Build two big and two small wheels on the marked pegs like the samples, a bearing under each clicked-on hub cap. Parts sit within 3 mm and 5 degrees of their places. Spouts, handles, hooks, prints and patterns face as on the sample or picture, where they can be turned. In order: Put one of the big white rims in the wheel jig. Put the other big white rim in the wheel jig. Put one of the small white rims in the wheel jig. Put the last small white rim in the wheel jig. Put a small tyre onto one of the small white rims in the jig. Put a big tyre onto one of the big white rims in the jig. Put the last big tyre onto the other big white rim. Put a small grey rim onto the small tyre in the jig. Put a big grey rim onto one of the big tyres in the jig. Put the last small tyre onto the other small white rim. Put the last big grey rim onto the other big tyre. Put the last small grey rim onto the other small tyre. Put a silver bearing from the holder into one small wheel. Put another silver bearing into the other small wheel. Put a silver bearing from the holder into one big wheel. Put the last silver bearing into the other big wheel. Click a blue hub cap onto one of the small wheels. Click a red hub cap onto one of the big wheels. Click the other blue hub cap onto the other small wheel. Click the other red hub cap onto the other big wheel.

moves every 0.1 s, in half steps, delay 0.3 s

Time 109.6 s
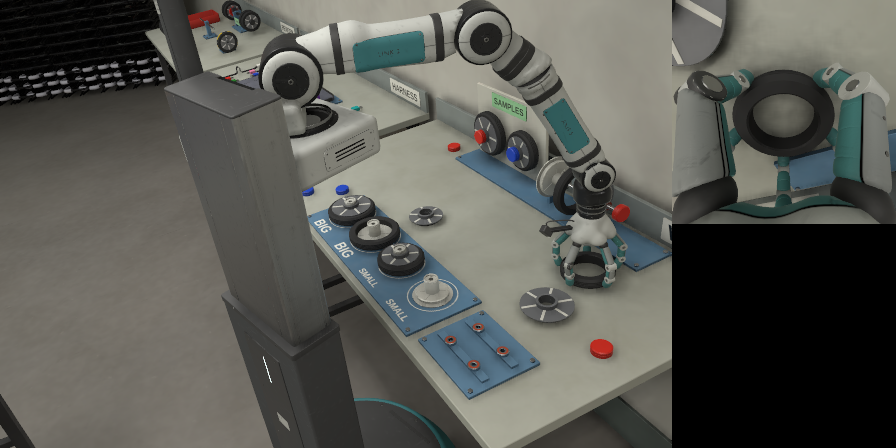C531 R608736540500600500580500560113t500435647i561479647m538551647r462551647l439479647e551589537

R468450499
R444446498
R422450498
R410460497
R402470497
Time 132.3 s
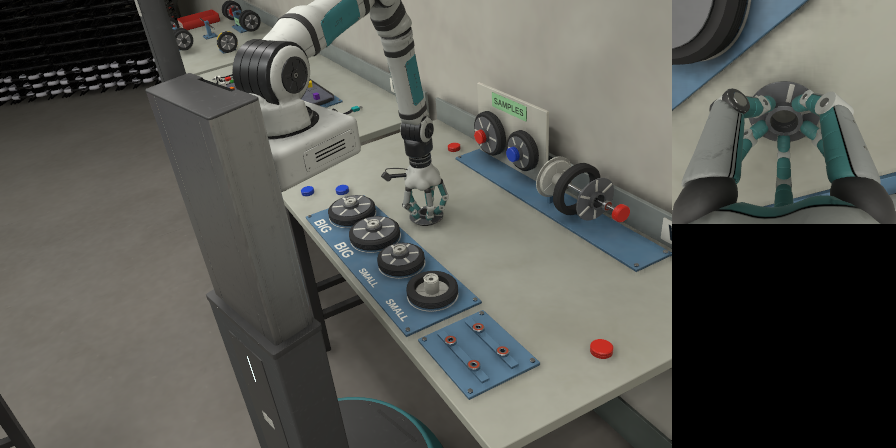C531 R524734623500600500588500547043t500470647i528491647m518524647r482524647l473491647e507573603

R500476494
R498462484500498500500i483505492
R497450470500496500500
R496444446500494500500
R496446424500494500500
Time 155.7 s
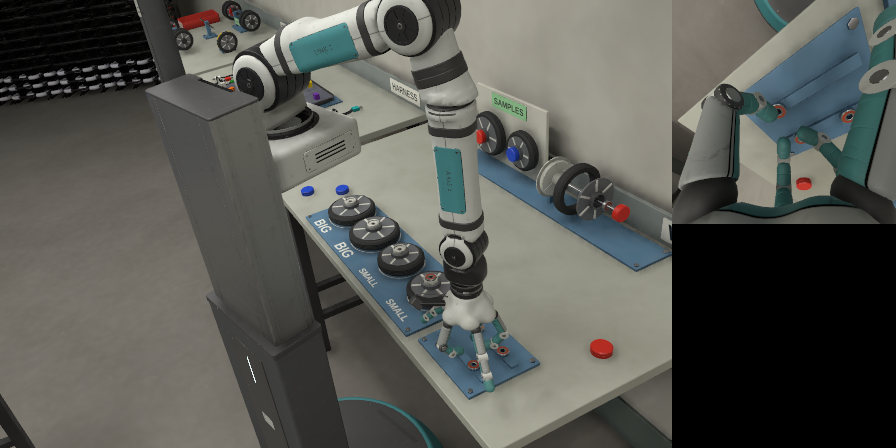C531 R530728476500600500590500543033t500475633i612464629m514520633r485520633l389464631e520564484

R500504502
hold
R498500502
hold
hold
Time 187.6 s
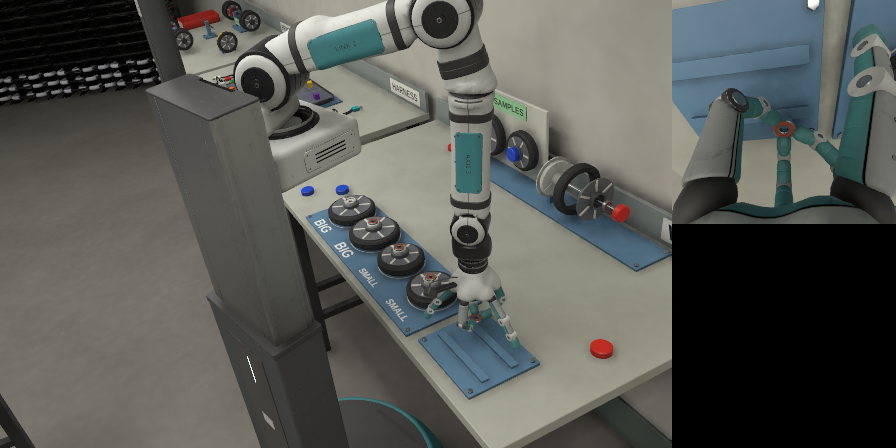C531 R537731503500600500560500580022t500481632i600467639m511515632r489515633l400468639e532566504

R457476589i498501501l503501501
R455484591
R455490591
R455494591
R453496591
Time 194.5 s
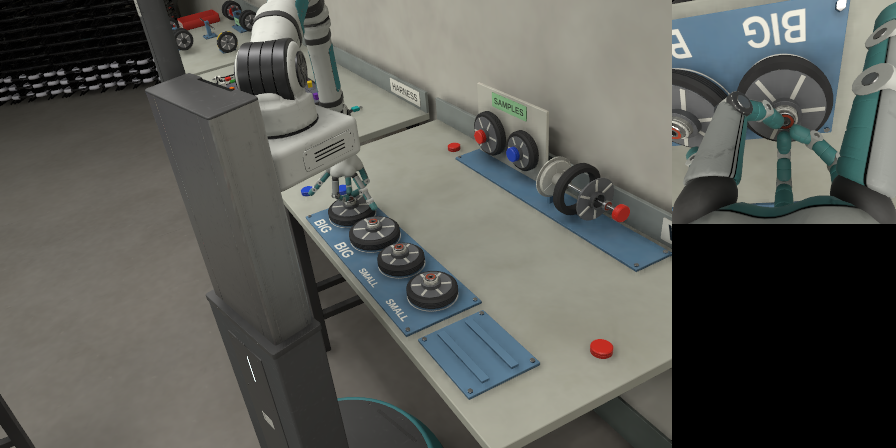C531 R472724640500600500560500580013t500486632i612463630m509512632r492512632l387463629e468562618

R500506498t500500501m499500500r501500500
R500508498t500502499i503499497m498498499r502498499l499500499
R498512496t500500501i504499496m500499500r500501500l496499496
R498512496t500499501m500500501r500501501
Ri504499497l496499496
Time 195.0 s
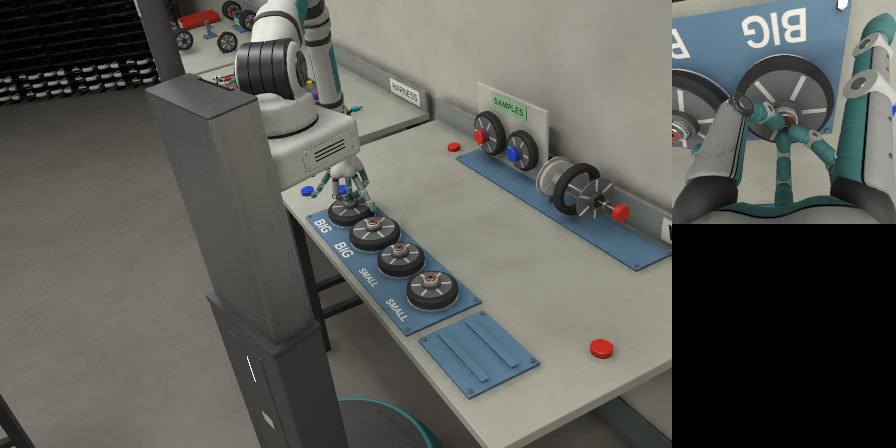C531 R472725640500600500560500580009t500488632i608465633m507510633r492510632l391464632e468563618

Rt500497503
Ri504499496m501502503r500502503l496499496
Ri503499497r500503503l496499496
R500506494t500492504m504506504r497507504
R498498494t500488504m506509504r495510504
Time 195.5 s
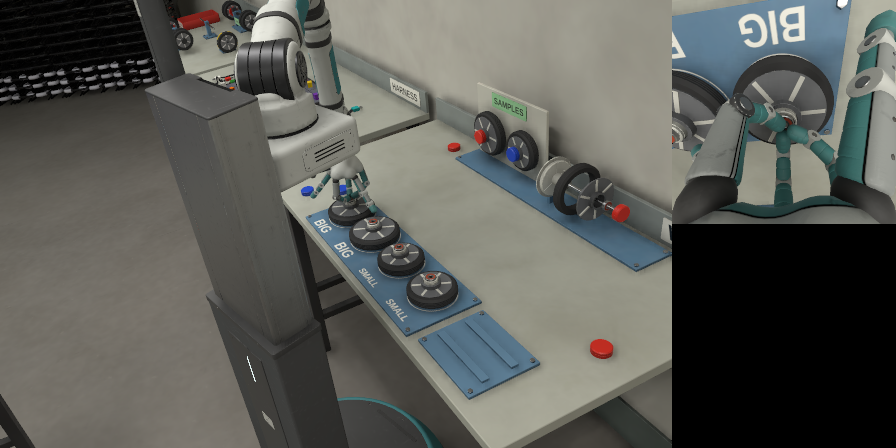C531 R472726640500600500560499580006t500489631i610464632m507509631r493509631l391465633e468564618

R498488494t500487504m507510504r494511504
R498478496t500490502m506508502r495509502
R496466504t500499500m501502500r499502500
R486458514t500504498m499498498r501497498
R479462525m498497498
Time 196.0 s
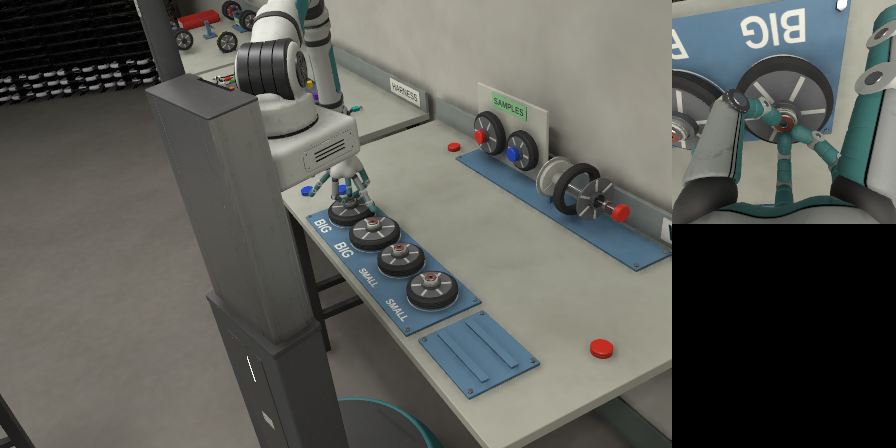C531 R471725640500600500560500580024t500479634i612464629m511516634r489516634l391465633e467563618

R473478531t500503499
R475490531
R483498521
R490498510
hold
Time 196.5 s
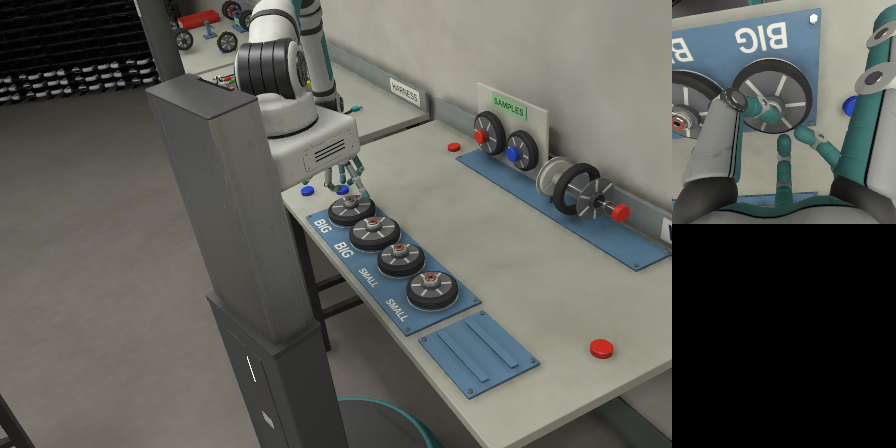C531 R467717645500600500560500580024t500480633i612464629m512516633r488516633l391465633e463556616

hold
hold
Rt500498502i499500501m501501502r499501502l499499499
Rt500485511i494502505m509512511r491512511l504501503
Rt500463517i484505512m524532518r476533518l513504509
Rt500440512i477507515m532544513r468545513l520506512
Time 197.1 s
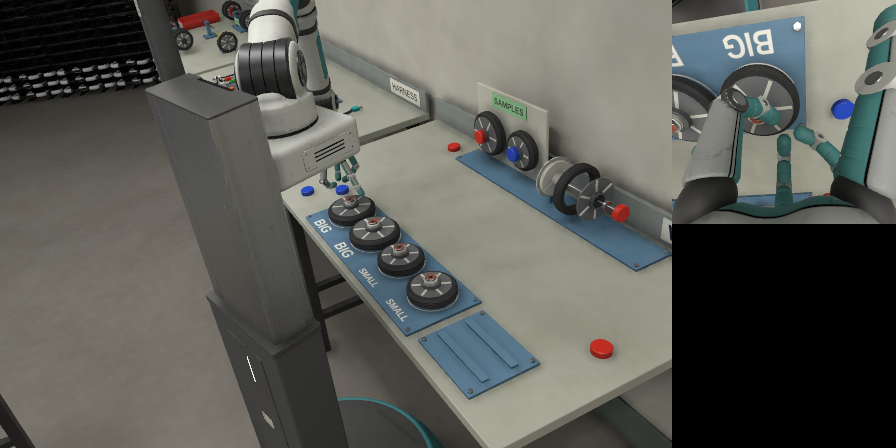C531 R465716649500600500560500580023t500481633i612464629m512516633r489516633l391465633e461557616

Rt500445503i479507512m530542504r470542504l518506509
Rm522530496r478530496
Rt500486497m512516496
hold
hold
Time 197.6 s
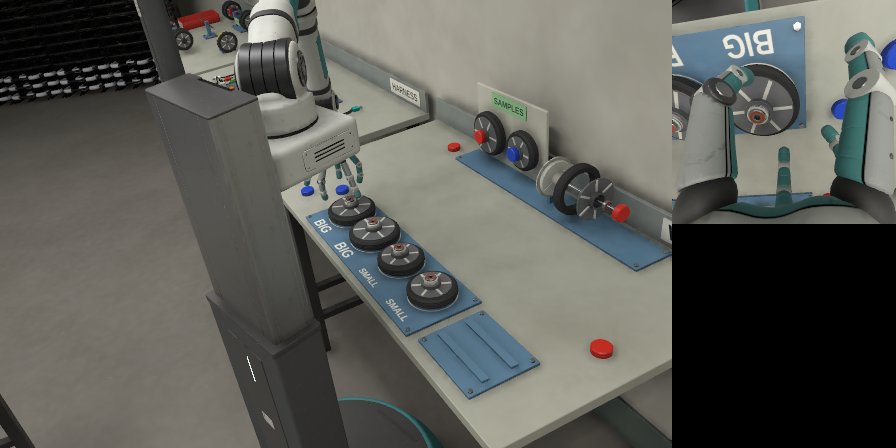C531 R465716649500600500560500580128t500424650i592470644m541556650r459557651l411471647e461557616

R494498504t500508500i496501501m498497500r502497500l502500500
R488498512t500511500i493502501m495494500r504494500l506502500
R485498518t500511499i490503500m494492500r506492500l509503500
R481498523t500508500i489503500m494492500r506492500l510503500
R479498525t500506500i490503500m494492500r506492500l510503500
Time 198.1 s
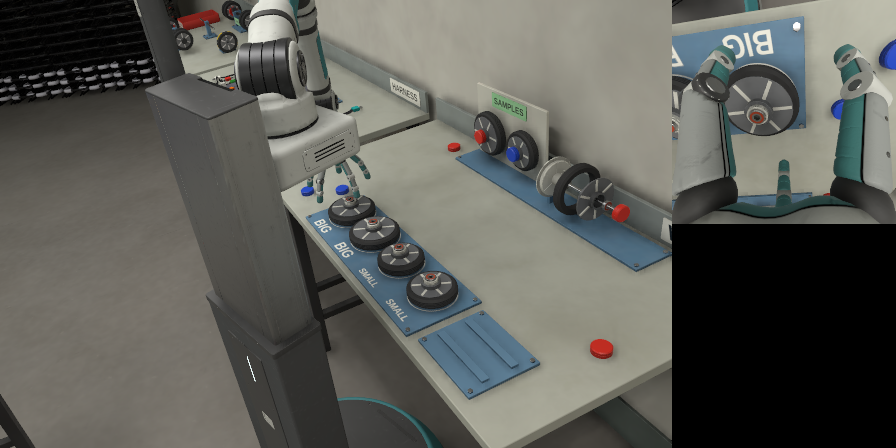C531 R464716649500600500560500580158t500412647i586472646m552572647r448572647l416473647e461557616

R479498525t500505500i490503500m493491500r506491500l510503500
R479498525t500504500i490504500m493491500r507491500l510503500
R477498527t500505500i490504500m493491500r507491500l510503500
R477498527t500506500i490504500m494491500r507491500l510503500
R477498527t500507500i489503500m494491500r507491500l510504500
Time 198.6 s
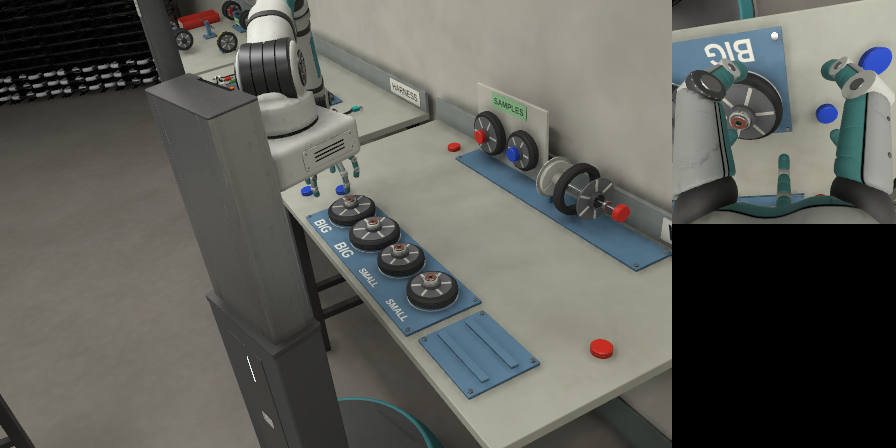C531 R459716656500600500560500580130t500427647i570477647m543559647r457559647l430477647e457559618

R477498527t500508500i489503500m493491500r507491500l510504500
R479498525t500508500i489503500m493491500r507490500l511504500
R479498527t500509500i489504500m493490500r507490500l511503500
R477498527t500508500i489504500m493490500r507490500l511503500
R477498527t500509500i489504500m493490500r507490500l511503500
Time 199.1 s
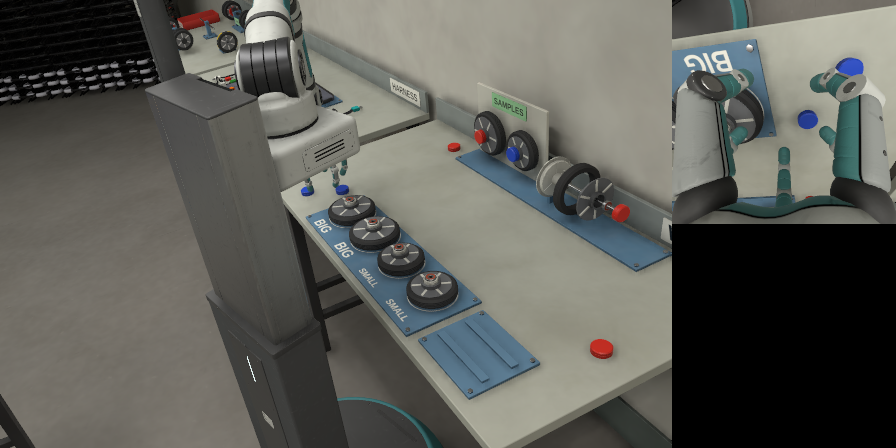C531 R452717664500600500560500580102t500436647i555482647m533546647r467546647l445482647e453562619

R479498527t500510500i488504500m496494500r504494500l512504500
R479498527t500511500i494502500m497495500r503495500l506502500
R477500525t500511500i495501500m497497500r502496500l506502500
R477504525t500511500
R479506527t500506500
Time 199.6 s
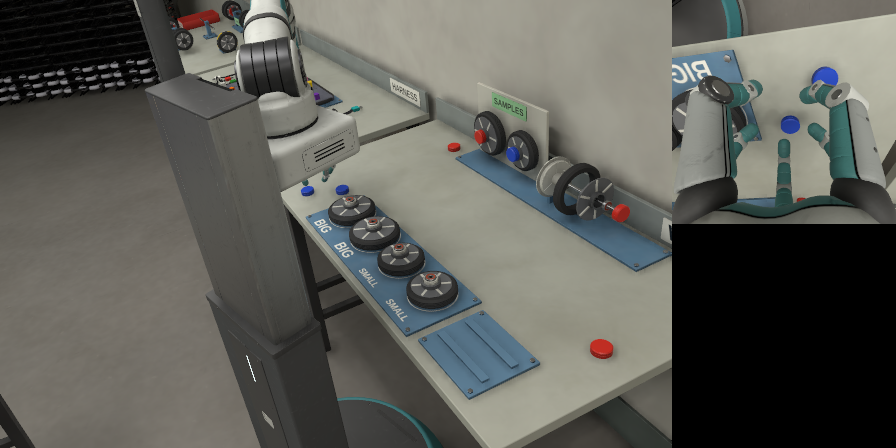C531 R446717672500600500560500580071t500449647i539488647m523532647r477532647l461487647e449566620

R479508527t500502499i498501499m499498499r502498499l502501499
R479510523t500502500i499500500m500499500r501500500l500500499
R481516521t500502500
R483520519t500502500l499500500
R486524514
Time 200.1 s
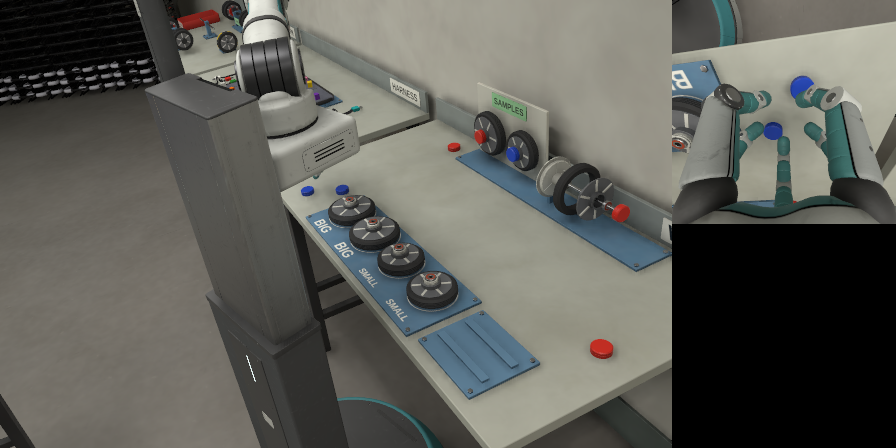C531 R440718680500600500560500580057t500462647i534489647m521529647r479528647l466489647e445572621

R490524512
R494524506
R496524502
R498520500
R500516498
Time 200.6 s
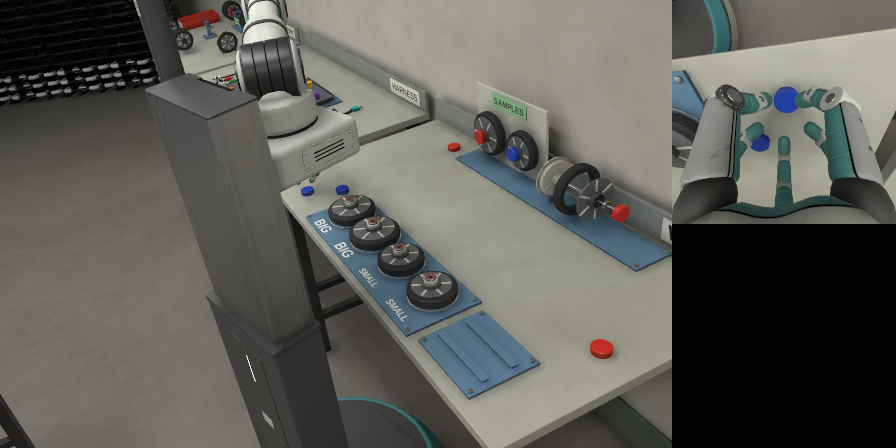C531 R436725686500600500560500580055t500464647i533489647m521529647r479529647l466489646e443581623

R500510496
hold
R500498498
hold
hold
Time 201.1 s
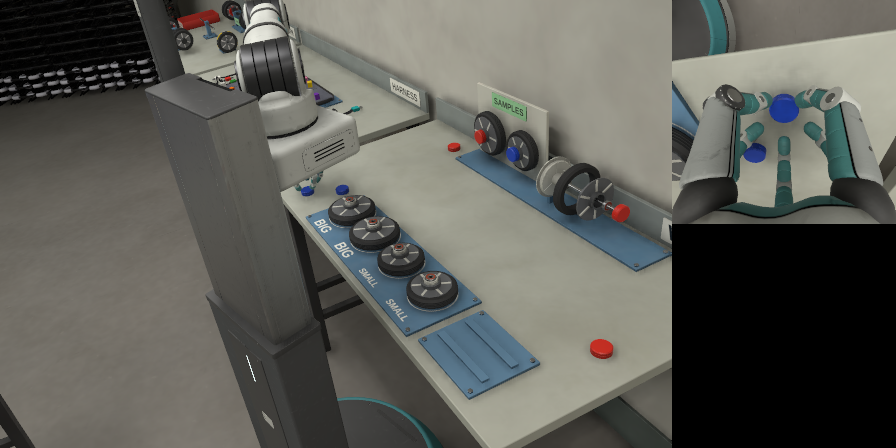C531 R436731686500600500560500580055t500464647i533489647m521529647r479529647l466489646e443587623

hold
R500506498
R500514498
R500520498
R500522496t500502500i498501500m499498500r501498500l501500500
R500518496t500505500i494502500m496495500r503495500l505501500
R500512496t500509500i491503500m495493500r505493500l508502500
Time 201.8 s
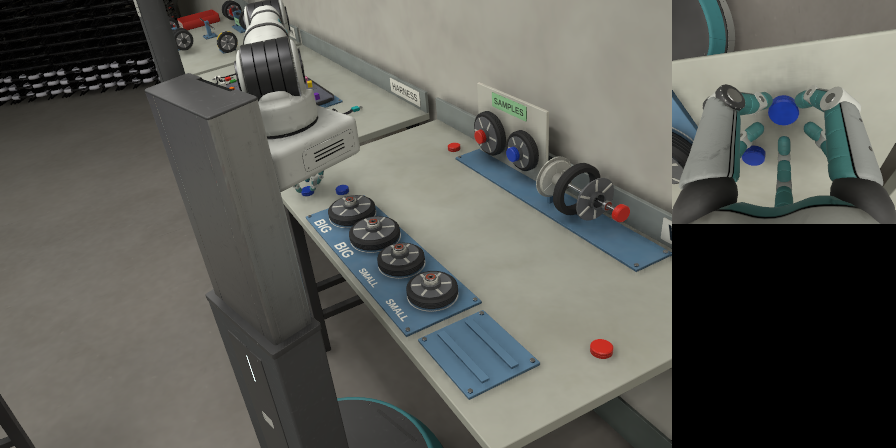C531 R436732686500600500560500580055t500464647i533489647m521529647r479529647l466489646e443589623

Rt500510500i489504500m493491500r506491500l510503500
R500500498t500510500i494502500m496495500r503495500l511504500
Rt500500499i499501499m499499499r501499499l502501500
Rt500510495i485505492m491487492r510487492l513504493
Rt500520488i471509482m482475482r518475482l526508483
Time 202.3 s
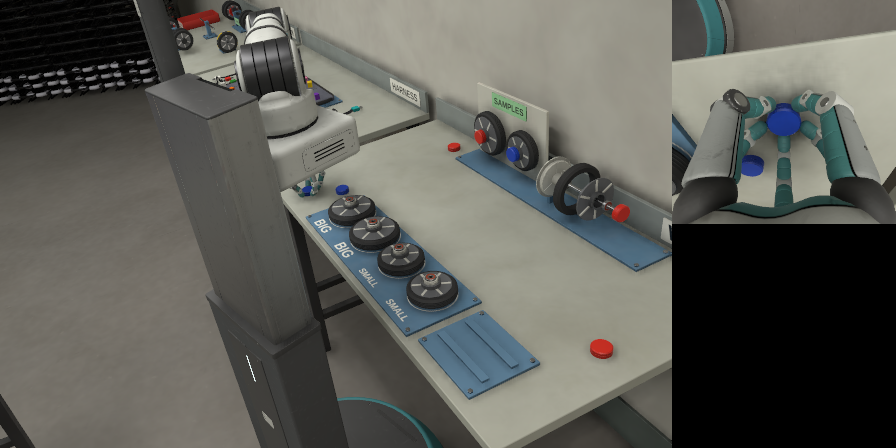C531 R436737686500600500560500580040t500472647i526491647m517523647r483523647l472491647e443594623

Rt500524487i468510479m480472479r520472479l531510480
R500494496t500523487
R500486496t500523487i469511479m479474479r521473479l531509480
R500476496r521473478l532509479
R506460488t500524486i468511478m478474478r522472477
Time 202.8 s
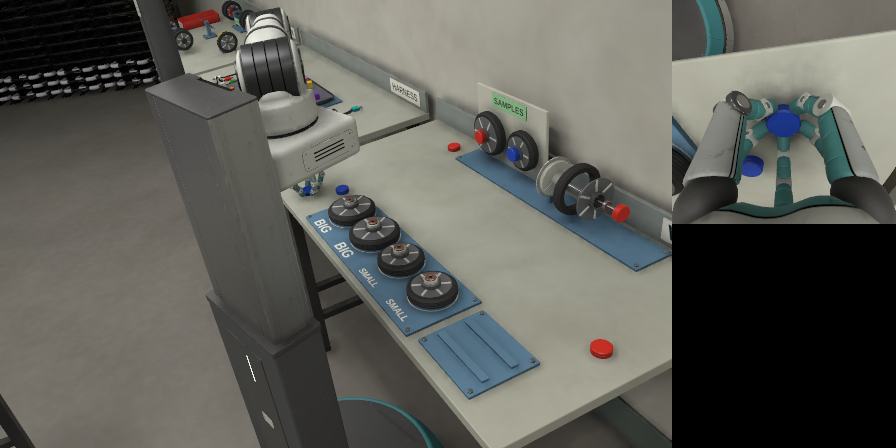C531 R436737686500600500560500580036t500474646i523492646m516520646r484521646l475492646e443594623

R513448474m478473478l533509478
R525442453t500525486i467511477m477473477r522471476l534509477
R534444433t500525485m477472476
R542454419i466512476r523470475l535509476
R547466411
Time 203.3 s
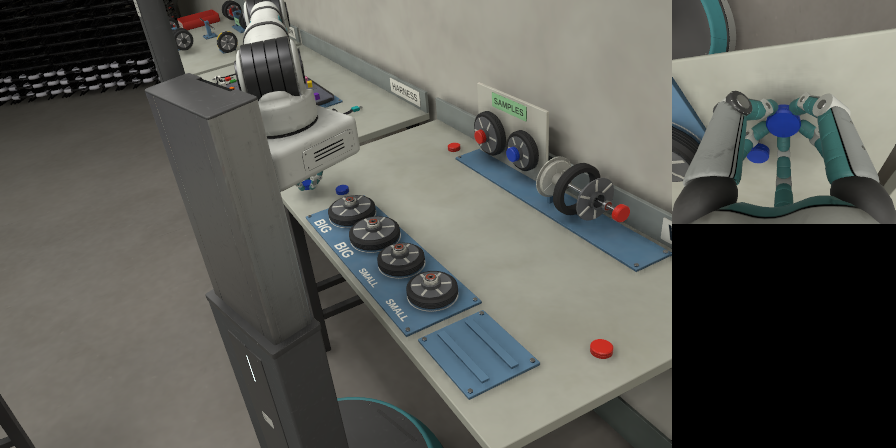C531 R437729684500600500560500580035t500475646i523492646m516520646r484521646l475492646e444584623

R549476406
R551484404
R549490404
R549494404
R551496404
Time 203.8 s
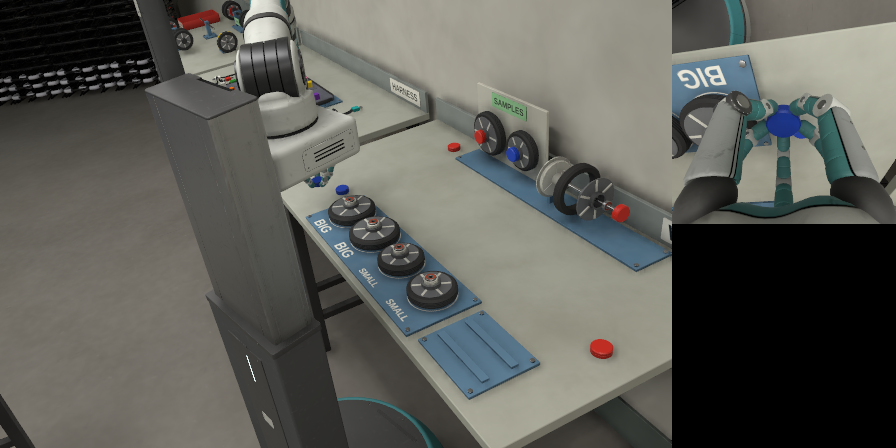C531 R449718662500600501560499580035t500475646i523493646m515520646r484521646l475492646e450563619

R551496404
R551498404i466511476m476472475r524471474
R551498404
R549498404
R549498404
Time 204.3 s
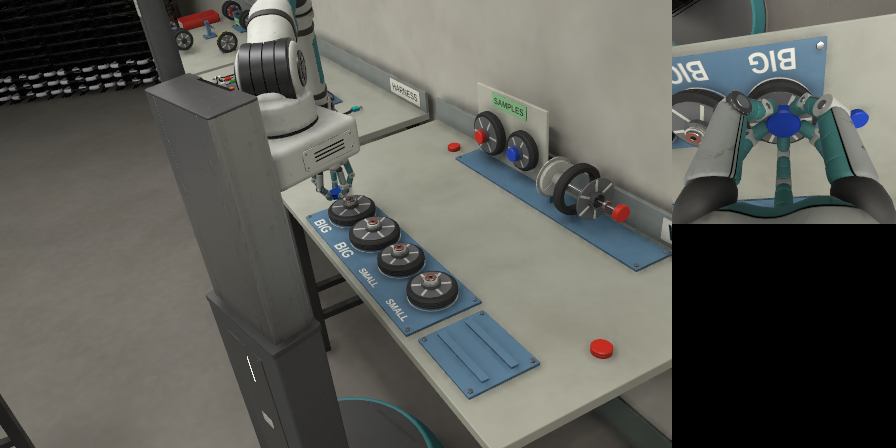C531 R463717636500600500560500580035t500475646i523493646m515520646r484521646l475492646e461554615

R551498406
R551498404
R551498404
R551500404
R549500404l536508475
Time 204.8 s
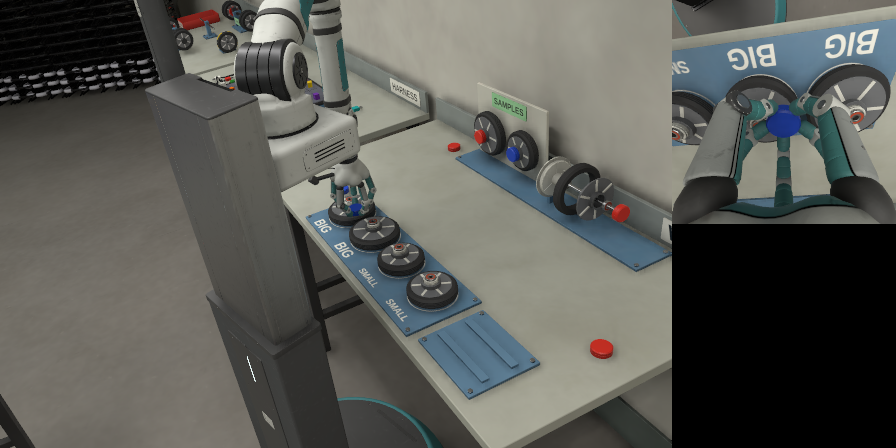C531 R477717610500600500560500580035t500475646i523492646m515520646r484521646l475492646e478552611

R549498402
R549498402
R549498404
R551500406
R551500404
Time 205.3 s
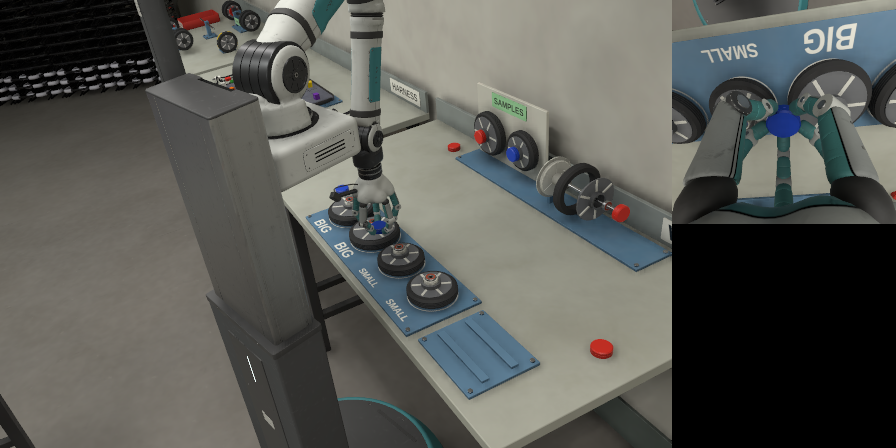C531 R492717584500600501560500580035t500475646i523492646m515520646r484521646l475492646e504554597

R551500404
R549500406m476473475r525471474
R547502413
R542502423
R534504439
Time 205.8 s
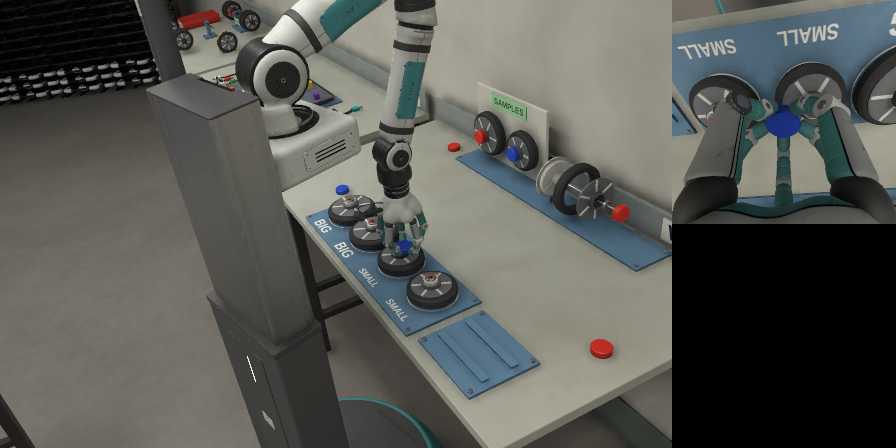C531 R506717557500600501560500580035t500475646i523492646m515520646r484521646l475492646e528556566

R527504455
R515506474
R508508488i466510477m476473476r525472475l535509475
R500508496
hold
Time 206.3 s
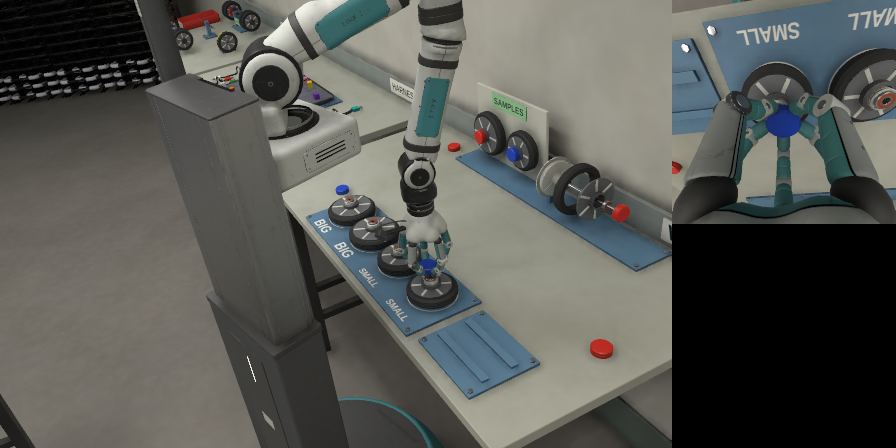C531 R516718538500600501560500580035t500475646i523493646m515521646r484521646l475492646e534555538

hold
hold
hold
hold
R498500500
hold
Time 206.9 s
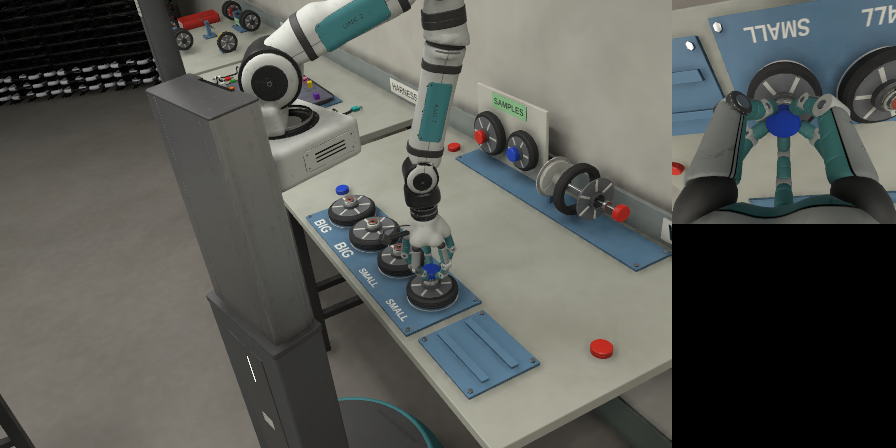C531 R517720537500600500560500580035t500475646i523492646m515521646r484521646l475492646e535557537

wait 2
R498508500
R496518500
R496518500
R496516500
R498516500
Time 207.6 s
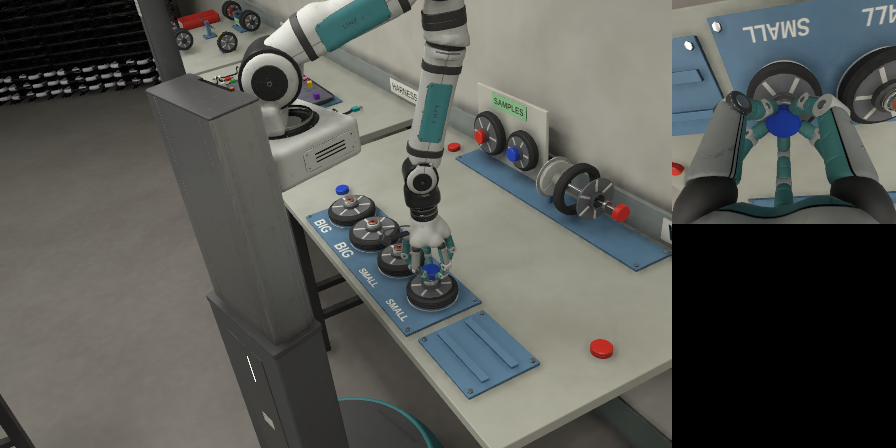C531 R517721537500600500560500580035t500475646i523492646m515521646r484521646l475492646e535558537

R498516498
R498518498
R498526498t500525485i466511475m478470475r522470475l534511477
R500528498
R500528500
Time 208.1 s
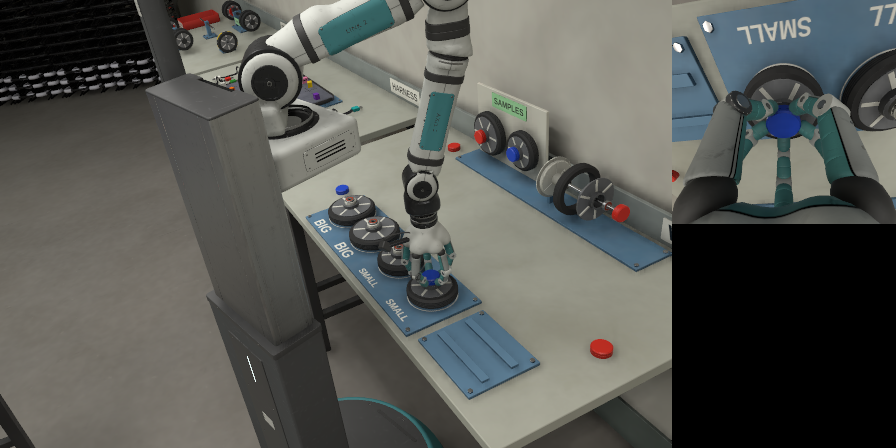C531 R517725537500600500560500580035t500475645i523492646m515521646r484521646l475492645e537562537

R500528500
hold
hold
R500512498t500513494i482506491m488484490r513483490l519505491
R500498498t500501500i499500500m500499500r500499500l501500500
R500498500t500499500i499500500m499500500r499500500l499500500
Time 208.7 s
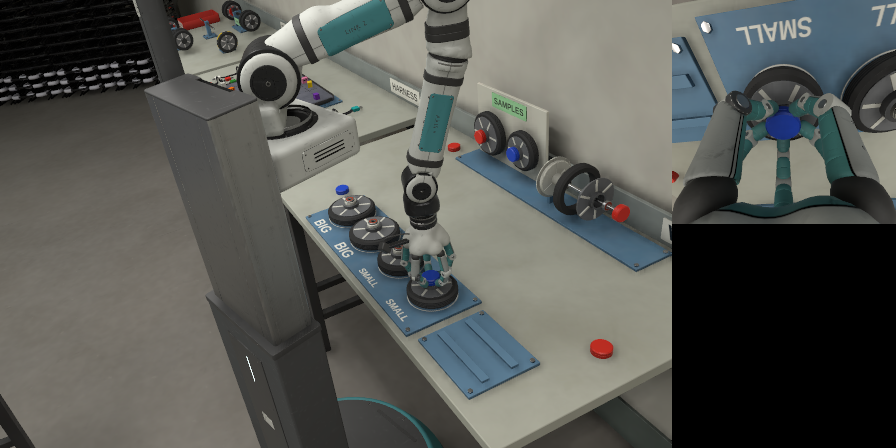C531 R517725537501600500560500580035t500475645i522493644m515520645r483521646l474493645e537563537

Ri499500499m500500499
Rt500500499i499500498m500500499r500500499
Ri500500499l500501500
R500498498t500496500i504499499m502503500r498504500l496499500
R498492498t500490500i510497500m506509500r495508500l491497500
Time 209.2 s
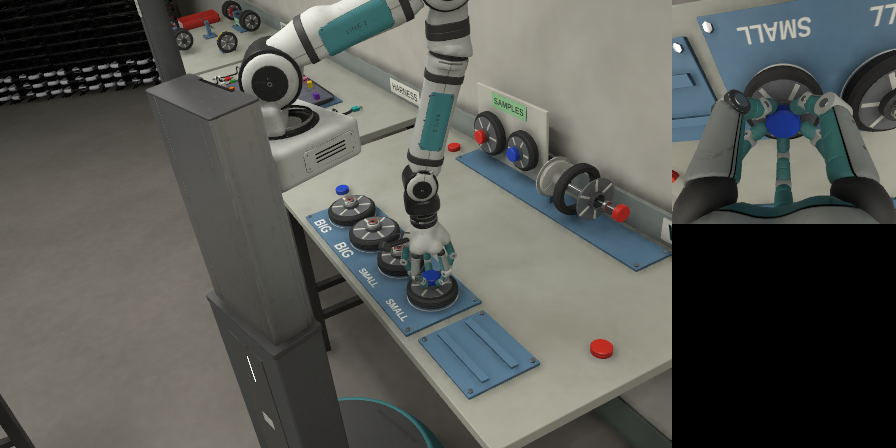C531 R517725537500600500560500580040t500473646i525492645m516522646r482523646l472492646e537562537

R498482500t500487501i513496501m508511501r494509501l490496501
R500472498t500497501i505499502m502503501r499502501l498498501
R510462490t500501501m500500501r501500501l501499501
R523458479i498501501
R549470460i499500500m499499500l501500500
R570484444
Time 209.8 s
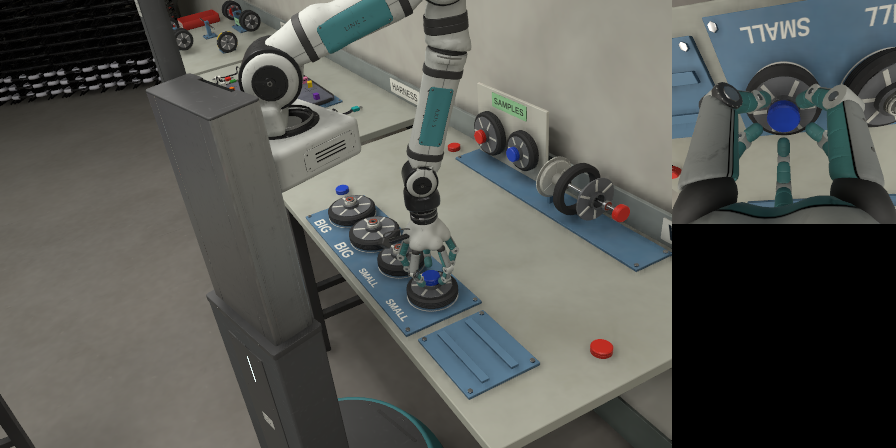C531 R517721537500600500560500580060t500462646i535488646m523531647r477530646l464489647e535559537

R584494435
R586498435
R584500435
R584500435
R584498435
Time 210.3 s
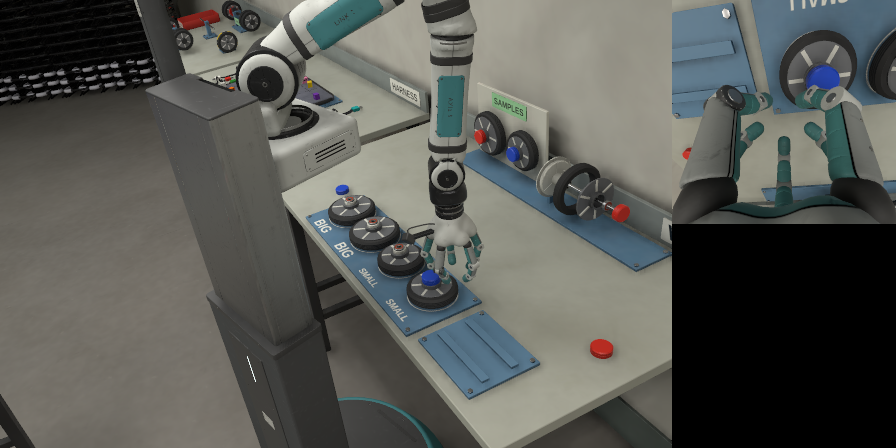C531 R533715525500600500560500580055t500465647i534489647m521529647r479529647l466489647e531550525

R584498435
R584498435
R582500435
R582502435
R582506437
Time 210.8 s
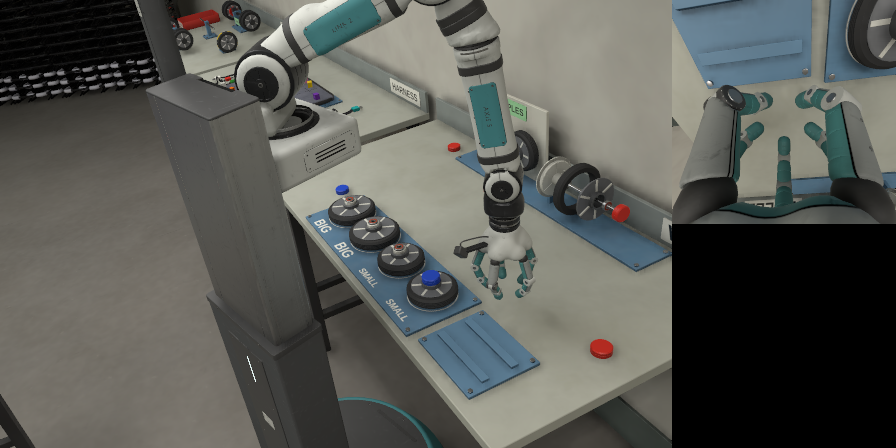C531 R557715507500600501560500580055t500465647i534489647m521529647r479529647l466489647e530554514

R582512437
R580520440
R568530446
R557536456
R537540471
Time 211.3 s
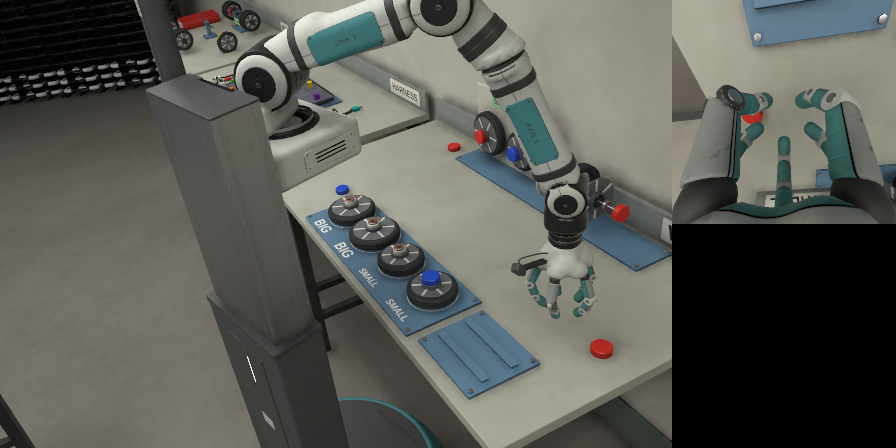C531 R581717489500600501560500580055t500465647i534489647m521529647r479529647l466489647e533566506

R520540485
R508530494
R500518498
R498510500
R498504500
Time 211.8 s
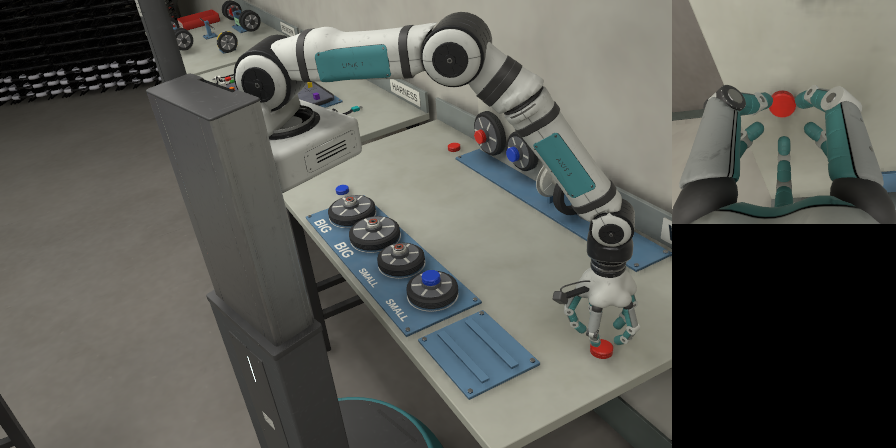C531 R594727479500600501560500580055t500465647i534489647m521529647r479529647l466489647e535585502

hold
hold
hold
hold
hold
R496496502
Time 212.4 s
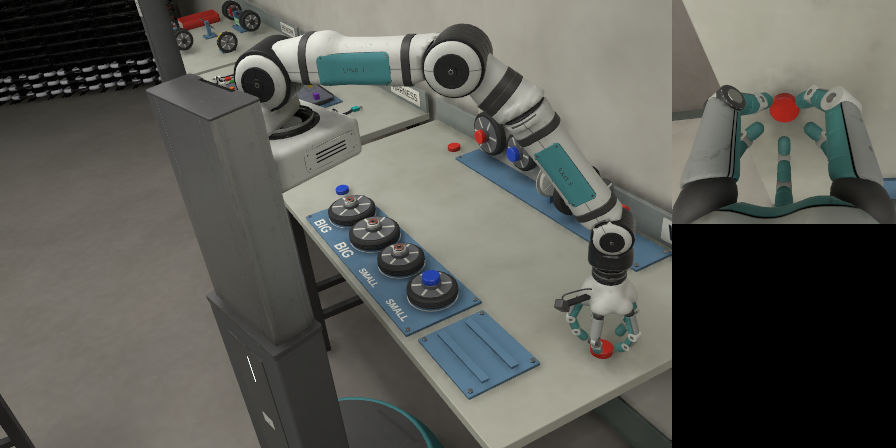C531 R595730478500600500560500580055t500465647i534489647m521529647r479529647l466489647e535588502

hold
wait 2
R498508500
R496518500
R496522500
R498520500t500502500i499501500m499498500r501498500l502501500
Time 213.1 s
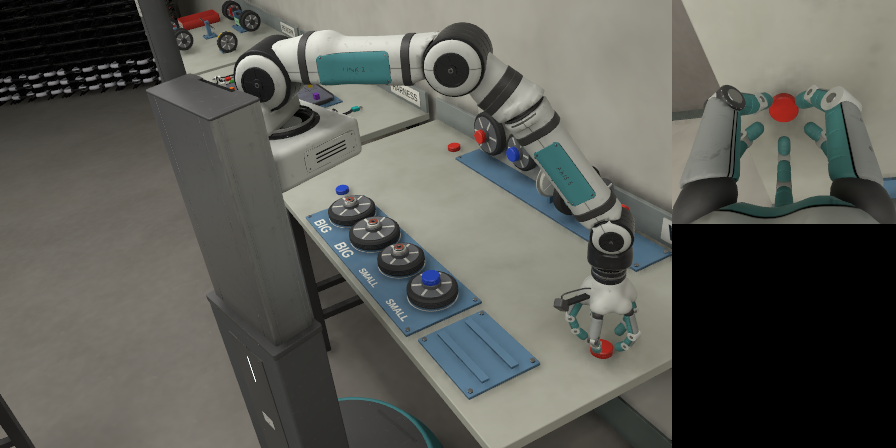C531 R595730479500600500560500580055t500465647i534489647m521529647r479529647l466489647e535588502

R496518500t500506500i495502500m497495500r503495500l506502500
R498512500t500509500i492503500m495492500r505492500l509503500
R498506500t500510500i490503500m493491500r507491500l511503500
Rt500505500i489503500m495494500r504495500l506502500
Rt500500499i498500499m499499499r501499499l501500499
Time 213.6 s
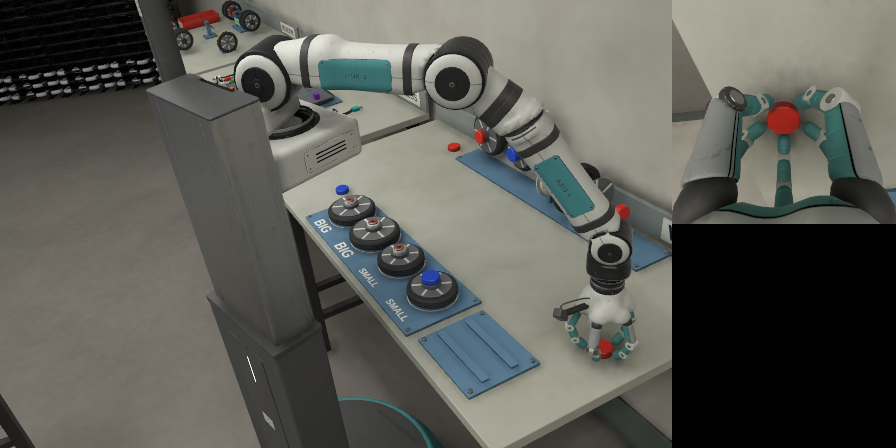C531 R595736478500600500560500580049t500468647i531490647m519526647r481526647l469490647e535594502

R498498500t500511495i487504493m490487492r509487492l515505492
Rt500521488i474509483m482475482r518476482l529509482
Rt500528483i465512475m477468474r523469474l537512474
Rm478469475r522470475
R498492500l536510475
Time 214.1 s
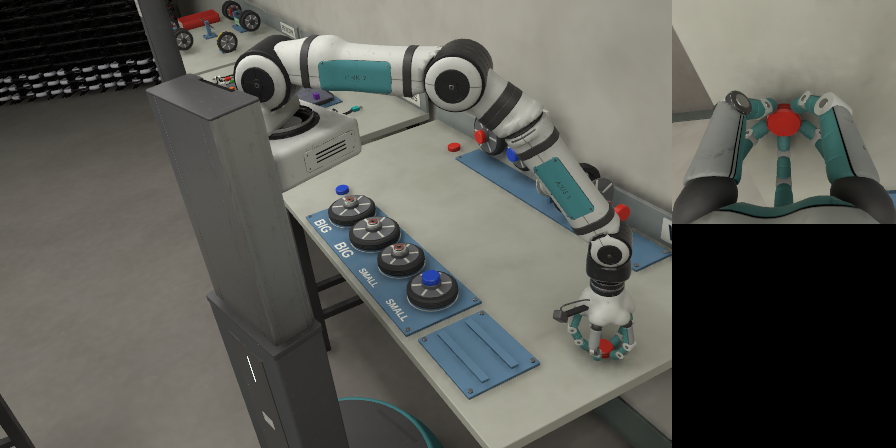C531 R594737479500600500560500580037t500474647i525492646m516522647r484521647l475492647e535595502

R498484502t500526485m479469475l536508476
R492468506
R486452514
R475442531
R459442549
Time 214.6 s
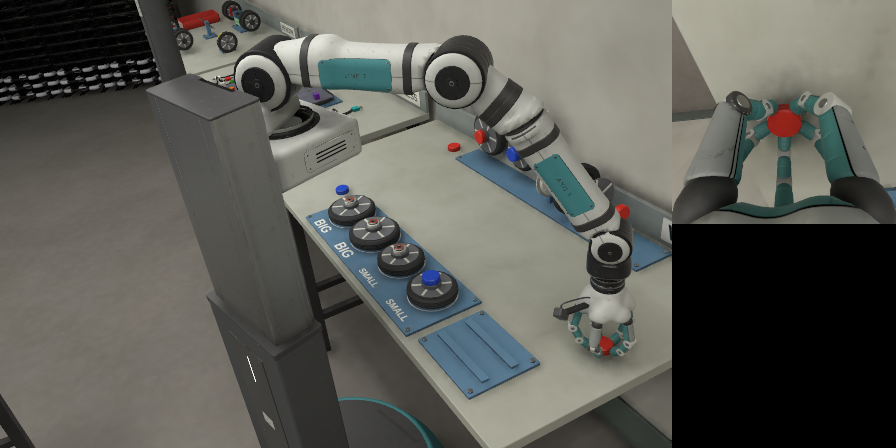C531 R594735479500600500560500580035t500475646i524491646m515522646r485521646l476493646e535593502

R448450566
R442460576i467513477r520470476l536508476
R438472580
R436480582
R434486582
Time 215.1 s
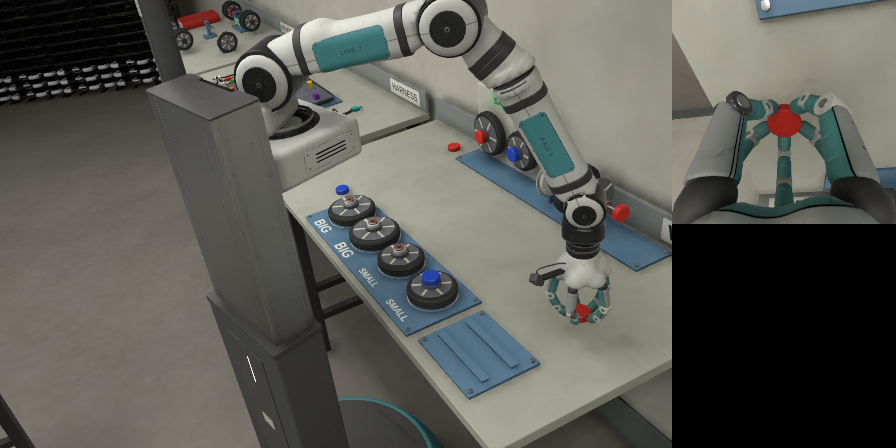C531 R585721491501600500560500580035t500475646i524491646m515522646r485521646l476493646e535573507

R434490582
R435494584
R435498584
R435498584i467513476m480468475l536507476
R434498582
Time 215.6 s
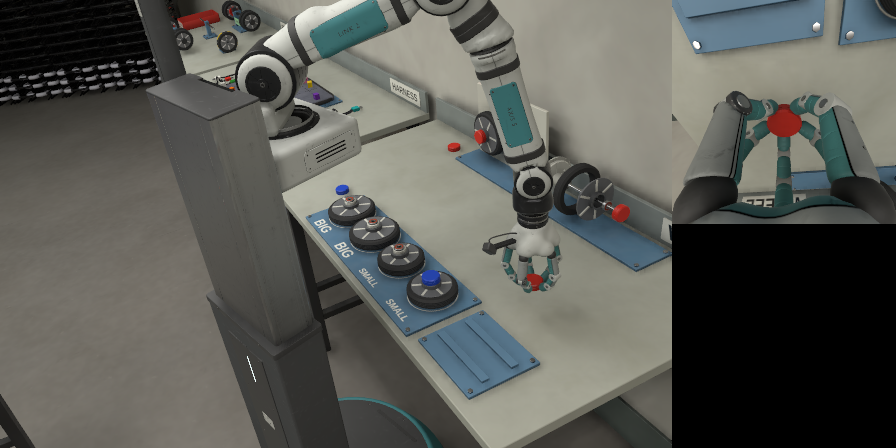C531 R567717514501600500560500580035t500475646i524492646m515522646r485521646l476493646e534559519

R434498582
R434498582
R435498584
R435500584
R436498582
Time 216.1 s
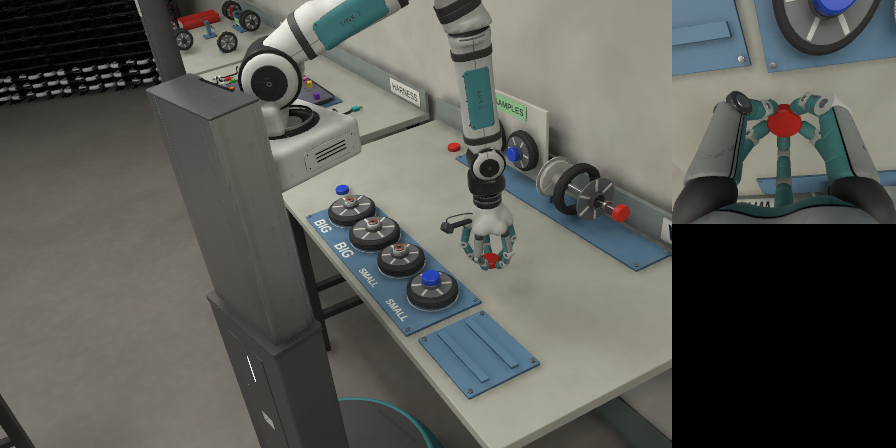C531 R550717537500600500560500580035t500475646i524492646m515522646r485520646l476492646e533554535

R436498582m481467475r521470476
R436498582
R436498582
R436498582
R436498582
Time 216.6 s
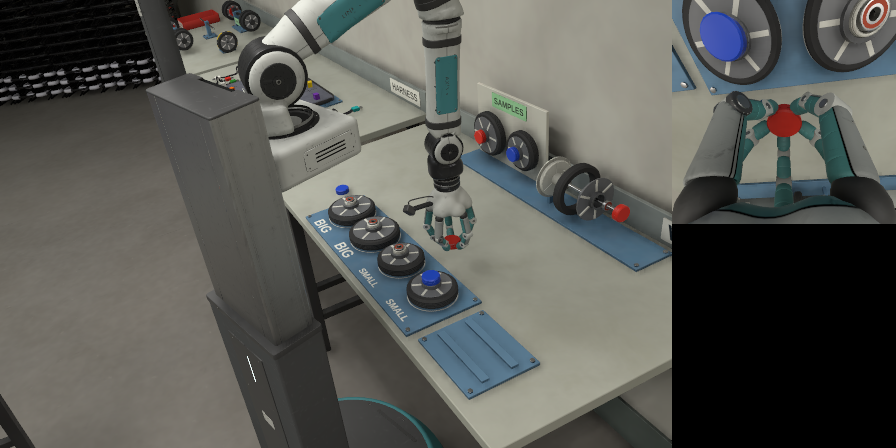C531 R532717561500600500560500580035t500475646i525492646m515522646r485520646l476492646e529553558

R436500580
R436500580
R436498582
R438498582
R438498580
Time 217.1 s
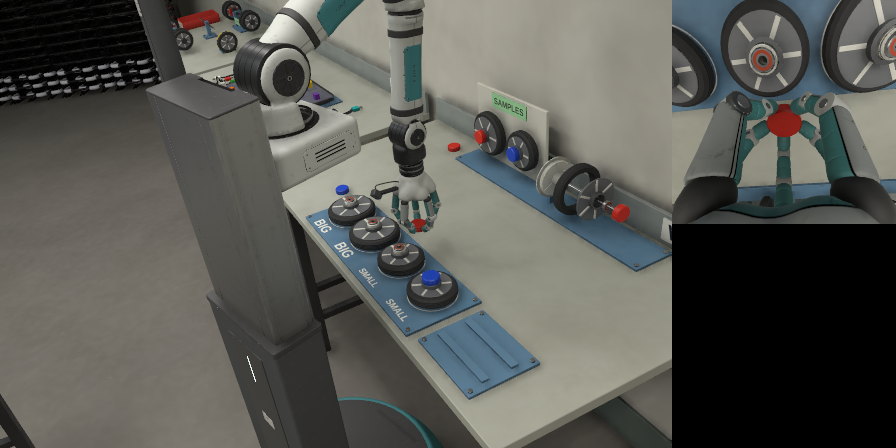C531 R514717584501600499560500580035t500475646i525492646m515522646r485520646l476492646e517553583

R438498580
R438498582
R438500580
R438500580
R438500580
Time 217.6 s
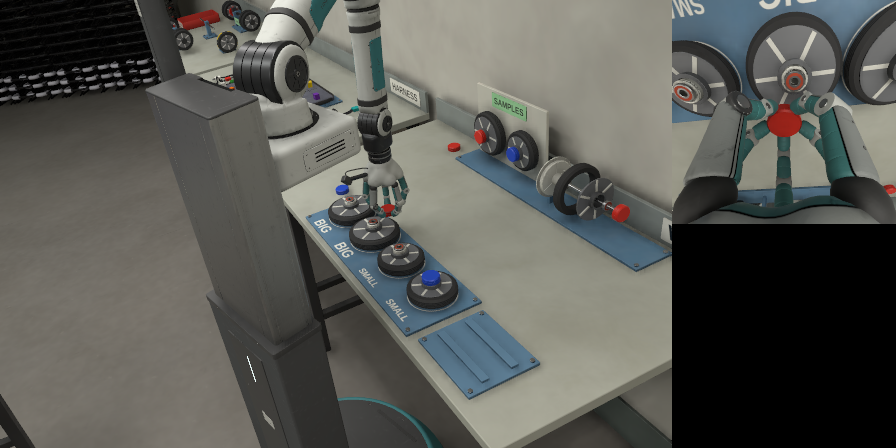C531 R496717608501600500560500580035t500475646i525492646m515522646r485520646l476492646e496552602

R440500578
R446500574i467514476m482467475l536507476
R454500561
R463502547
R475504531
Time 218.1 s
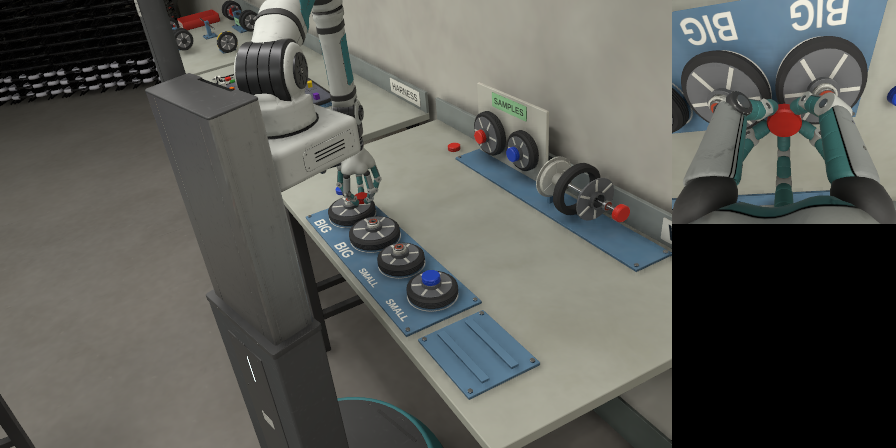C531 R479718630500600500560500580035t500475646i525492646m515522646r485520646l476492646e476554612

R486508514
R494508504
R498504500
hold
hold
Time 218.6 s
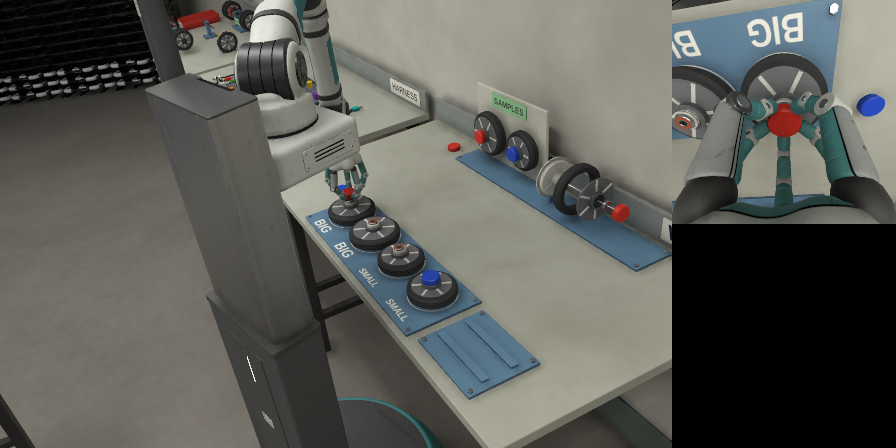C531 R471720640500600500560500580035t500475646i525492646m515521646r485520646l476492646e467557616

hold
hold
R502500496
R502500494
hold
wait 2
